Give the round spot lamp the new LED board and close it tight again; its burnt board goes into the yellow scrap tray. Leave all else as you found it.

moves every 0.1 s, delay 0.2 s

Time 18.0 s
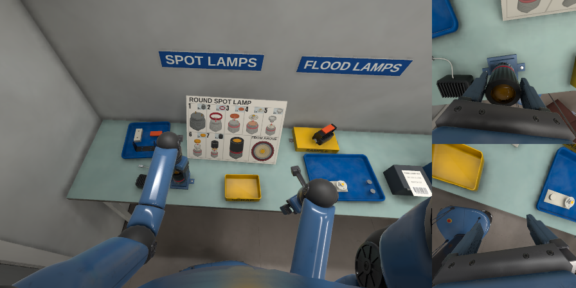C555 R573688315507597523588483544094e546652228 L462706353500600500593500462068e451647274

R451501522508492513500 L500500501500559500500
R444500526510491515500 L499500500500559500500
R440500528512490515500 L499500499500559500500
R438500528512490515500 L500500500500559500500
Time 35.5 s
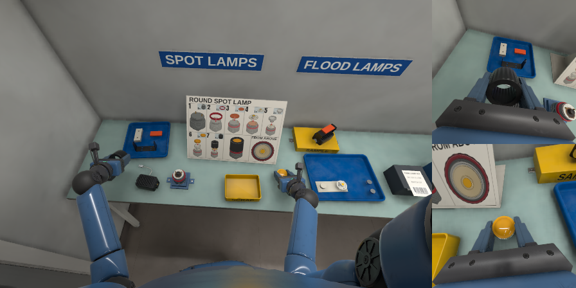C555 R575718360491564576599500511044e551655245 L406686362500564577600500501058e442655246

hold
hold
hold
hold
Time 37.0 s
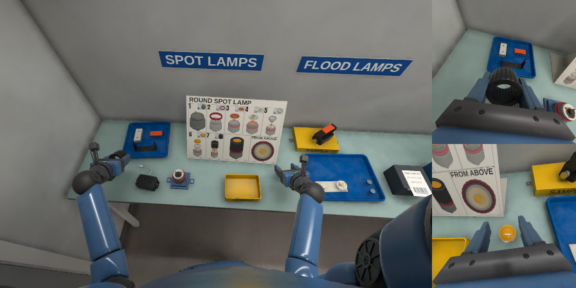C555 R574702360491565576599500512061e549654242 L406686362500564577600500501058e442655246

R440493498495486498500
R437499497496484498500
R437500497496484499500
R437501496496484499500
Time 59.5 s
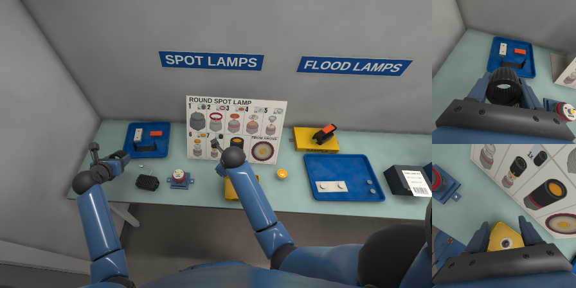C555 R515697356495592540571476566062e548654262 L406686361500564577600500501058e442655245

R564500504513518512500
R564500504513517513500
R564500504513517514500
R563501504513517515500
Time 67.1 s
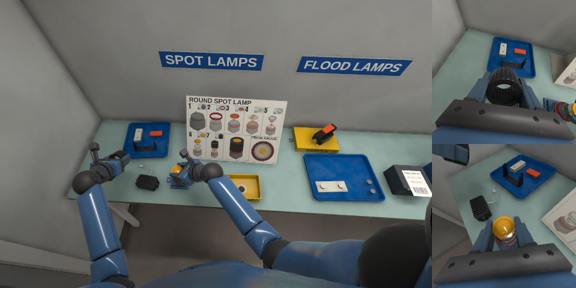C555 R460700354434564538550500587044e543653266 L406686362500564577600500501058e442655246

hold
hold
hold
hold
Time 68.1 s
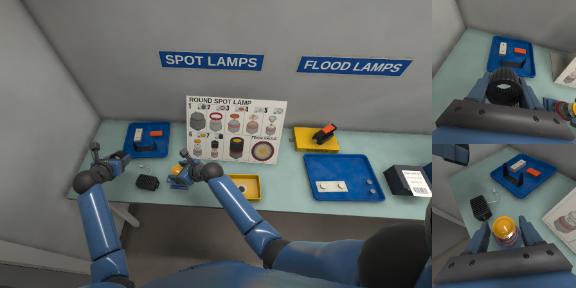C555 R460699354434565538550500587063e544653266 L407686361500566575600500500058e443655246

R545481492500506500500 L551503492477508506500
R556491491500509500500 L555503491475510505500
R558496492500510500500 L556503491475511504500
R555498493500510500500 L556503491475511503500
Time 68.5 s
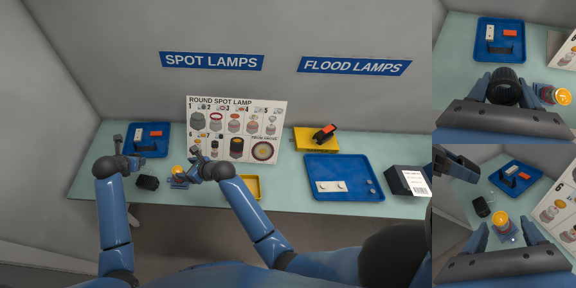C555 R473689351436565542555500584077e550655257 L424687359499583555599507491058e444654250

R547499494500508500500 L552502492476510502500
R539499494500506500500 L548502492478510501500
R526499496500505500500 L539504493481509500500
R516500498 L530506495485507500500
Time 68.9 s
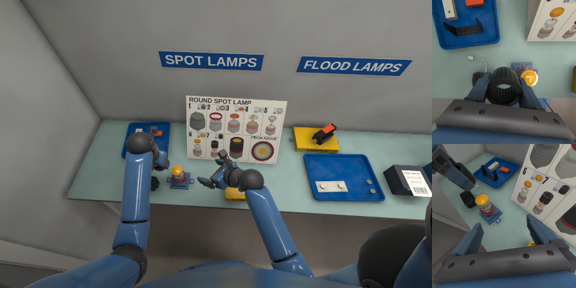C555 R496688347442564550566500575094e556654242 L448689355500598522596506473058e447651265

R507500499 L517508497492504500500
R502500500500501500500 L507508499
L502505499
hold
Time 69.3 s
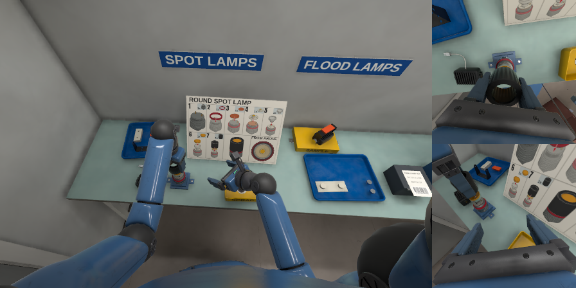C555 R505688346445564553569500572094e557654237 L461691352500600500593500462058e451647275

R500500499
hold
hold
hold
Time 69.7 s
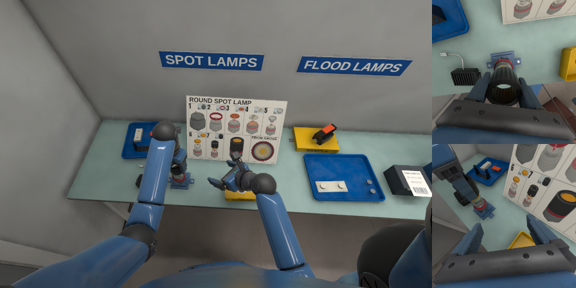C555 R505687346445564553570500572094e557654238 L462693352500600500592500462058e452647274

L499504501
L499509501
L499512501
L500513500
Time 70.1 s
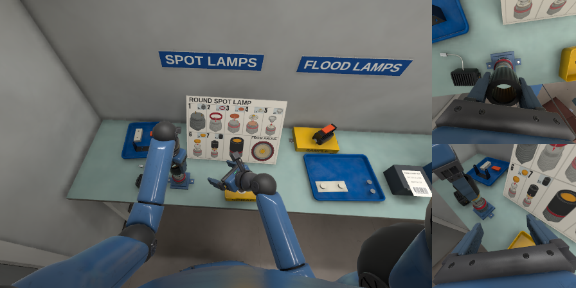C555 R505688346445564553570500572094e557654237 L462694353500600500592500462058e451647274

L500515499
L500517500
L500515500
L500511500
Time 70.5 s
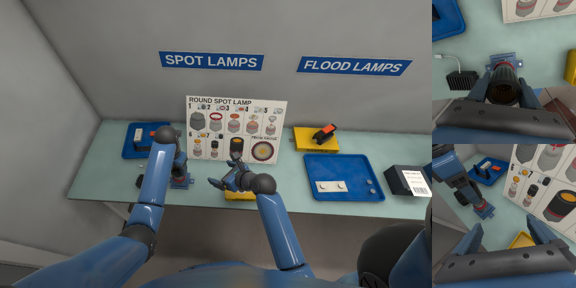C555 R505688346445564553570500572094e557654237 L462700353500600500592500462058e451647274

L500508500
L500506500
L500503500
L500501500
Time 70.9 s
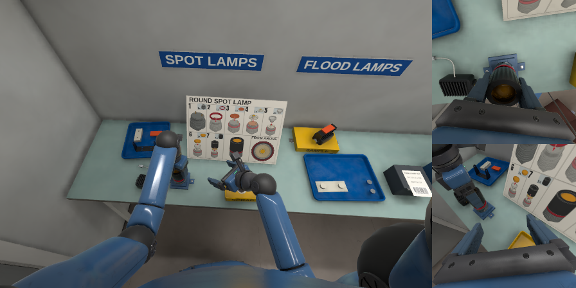C555 R505688346445564553570500572094e557654237 L462706353500600500592500462058e451647274

hold
hold
L500501500500523500500
L500501500500546500500
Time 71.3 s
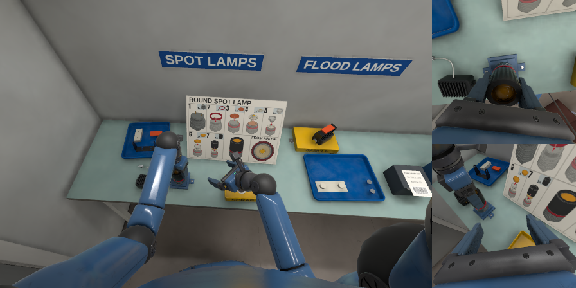C555 R505688346445564553570500572094e557654238 L462706353500600500593500462058e451647274

L500501500500554500500
L500501500499554500500
L500501500499555500500
L500501500500555500500
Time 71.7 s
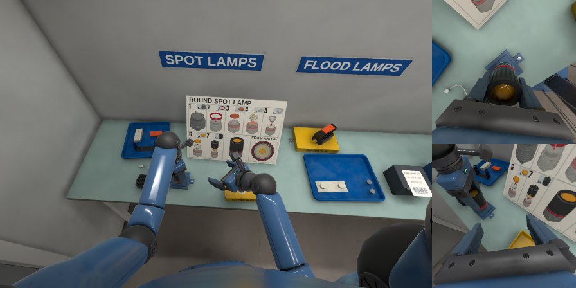C555 R505688346445564553570500572094e557654238 L462706353500600500551500414058e451647274

L500501500500554500500
L500501500500554500500
L500501500500555500500
L500501500500555501500
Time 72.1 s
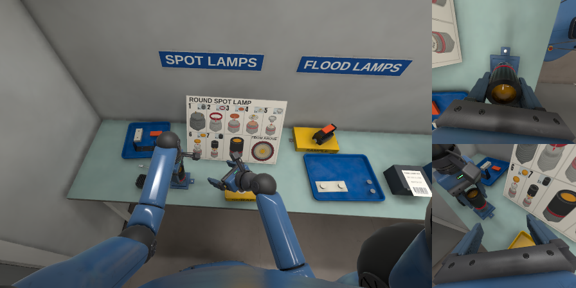C555 R505688346445564553570500572094e557654238 L462706353500600500472500404058e451647274

L500501500500554501500
L499501500500554500500
L499501500500554500500
L500501500500554501500
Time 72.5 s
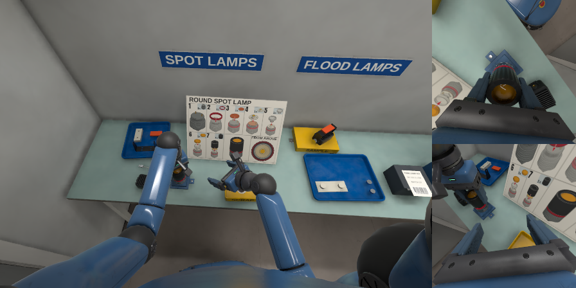C555 R505688346445564553570500572094e557654238 L462706353500600500410500456058e451647274

L500501500500554501500
L500501500500554500500
L500501501500554500500
L500501501501555500500
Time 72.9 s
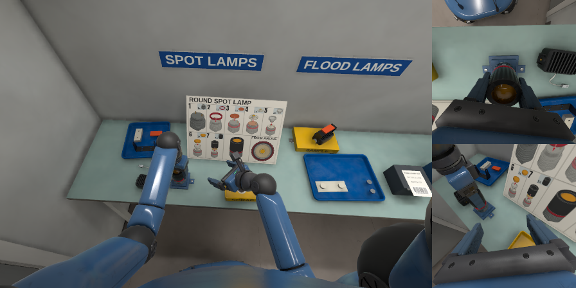C555 R505688346445564553570500572094e557654238 L462706353500600500407500536058e451647274

L500501500501555500500
L500501500501554500500
L500501501500554500500
L500501501500554500500
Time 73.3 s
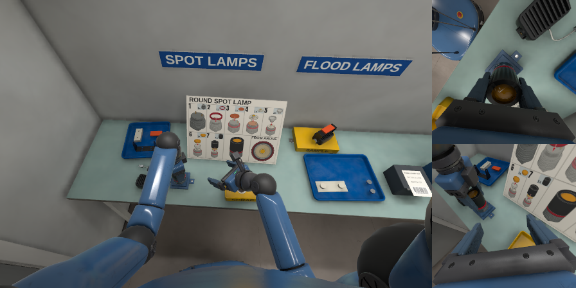C555 R505688346445564553570500572094e557654238 L462706353500600500464500593058e451647274

L500501500501554500500
L500501500501554500500
L500501500500554500500
L500501500500554500500
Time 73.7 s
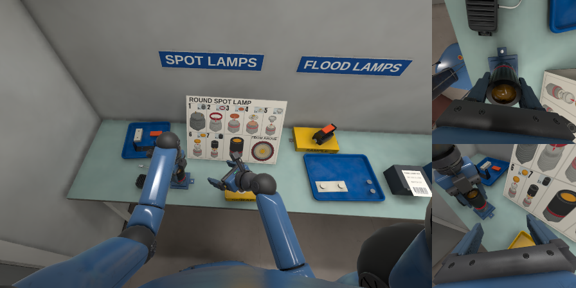C555 R505688346445564553570500572094e557654238 L462706353500600500544500590058e451647274

L500501500500555499500
L500502500500551499510
L500502500500533500500
L500501500500514500500
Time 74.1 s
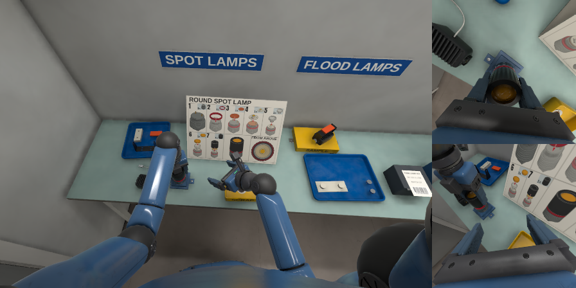C555 R505688346445564553570500572094e557654237 L462706353500600500596500529058e451647274

hold
L500501500
hold
hold
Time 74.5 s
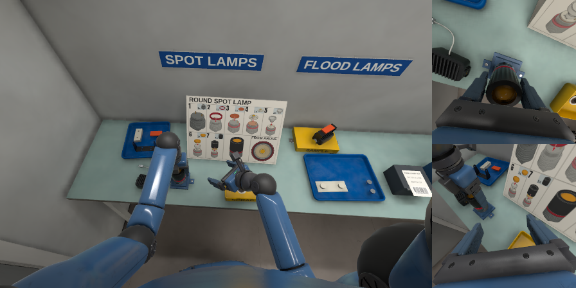C555 R505688346445564553570500572094e557654237 L462707353500600500600500508068e451647274

hold
hold
hold
L500500500500475500500
L500499500500450500500
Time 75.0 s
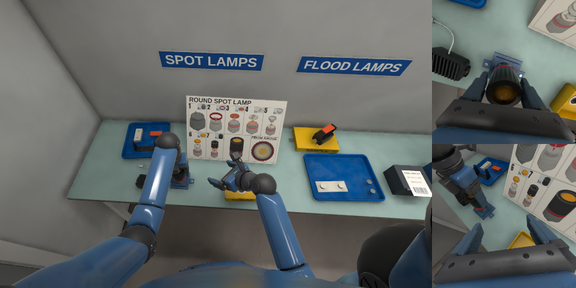C555 R505688346445564553570500572094e557654237 L462707353500600500600500509068e451647274

L500499500500442500500
L500500500500441500500
L500500500500440500500
L500500500500441500500
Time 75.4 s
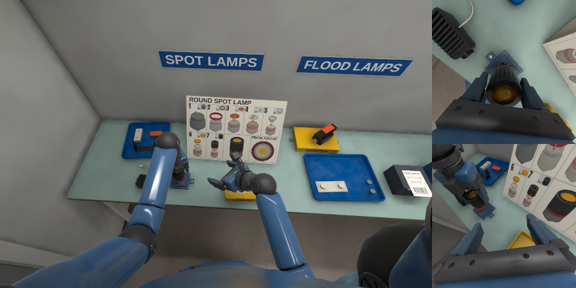C555 R505688346445564553570500572094e557654237 L462707353500600500578500563068e451647274

L500500500500441500500
L500500500500441500500
L501499500500441500500
L501499500500441500500
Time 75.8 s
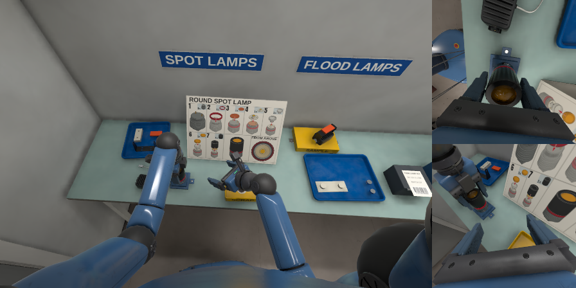C555 R505688346445564553570500572094e557654237 L462707353500600500499500600068e451647273

L500500500500441500500
L500500500500441500500
L500500499500441500500
L500500499500441500500
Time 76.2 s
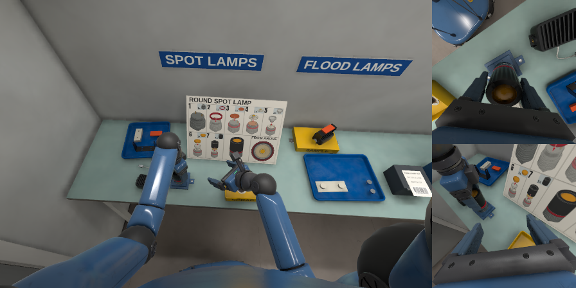C555 R505688346445564553570500572094e557654237 L462707353500600500421500561068e451648274

L500500500500441500500
L500499500500441500500
L500499500500441500500
L500500500500441500500
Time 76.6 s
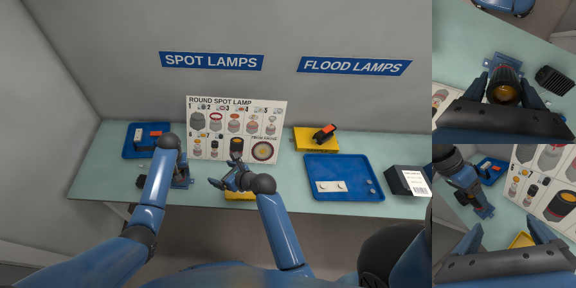C555 R505688346445564553570500572094e557654237 L462707353499600500403499476068e451647274

L500500500500441500500
L500500499500444500460
L500500499500461500460
L500500500500480500460
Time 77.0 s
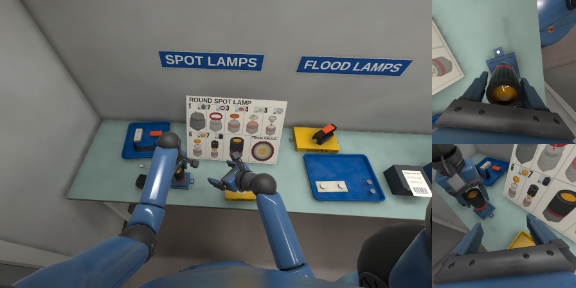C555 R505688346445564553570500572094e557654237 L462707353499600499458499409068e451647274

L500499500500492500500
L500499500500498500460
L500500500500500500490
L500499500500504500490
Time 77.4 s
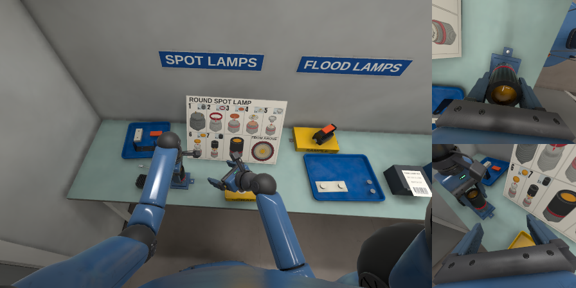C555 R505688346445564553570500572094e557654237 L462707353500600499496499400057e451647274

L500500500500525500490
L500500500500547500500
L500500500500557500500
L500500500500559500500
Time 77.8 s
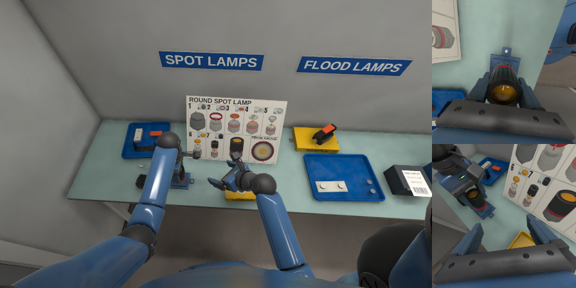C555 R505688346445564553570500572094e557654237 L462707353500600499480499402057e451647274

L500500500500559500500
L500500500500560500500
L500500500500560500500
L500499500500559500500
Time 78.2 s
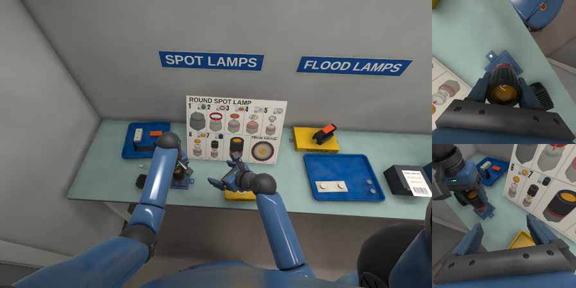C555 R505688346445564553570500572094e557654237 L462707353499600499412499453057e451647274

L500499500500559500500
L501499500500559500500
L501499500500559500500
L501499500500559499500
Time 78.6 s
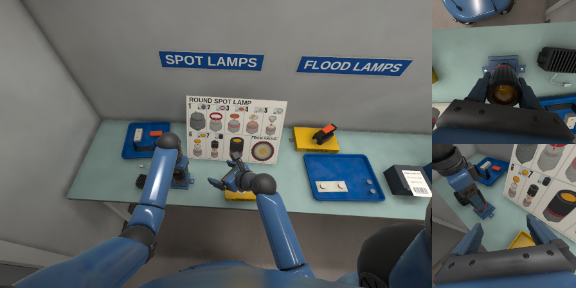C555 R505688346445564553570500572094e557654237 L462707353499600500408499540057e451647274

L501499500500559499500
L501499500500559500500
L501499500500559500500
L501499500500560499500
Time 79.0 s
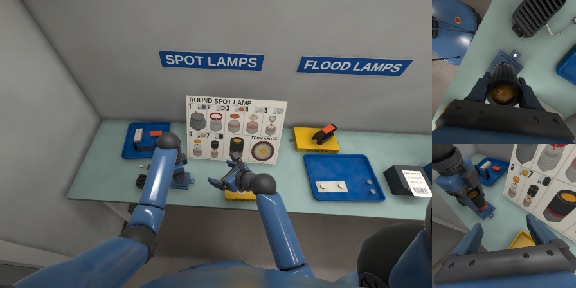C555 R505688346445564553570500572094e557654237 L462707353500600500474500597057e451647273

L501499500500560499500
L501499500500559499500
L501499500500559499500
L501499500500556499511
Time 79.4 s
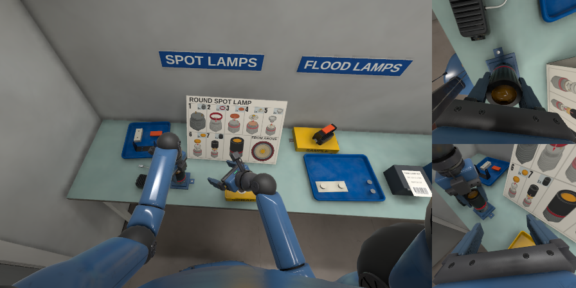C555 R505688346445564553570500572094e557654237 L462707353500600500560500580057e451647273

L501499500500539500500
L501499500500520500500
L500499500500508499500
L500499500500502499500
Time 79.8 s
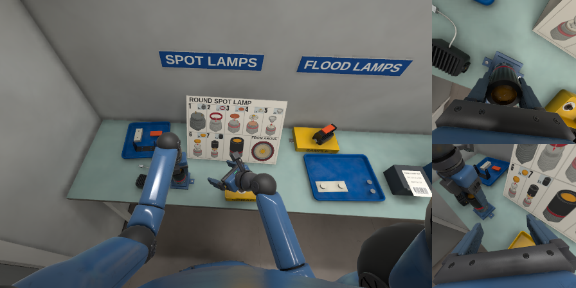C555 R505688346445564553570500572094e557654237 L462707353500600500599500516057e451647274

L500500499
hold
hold
hold
L500500500500475500500
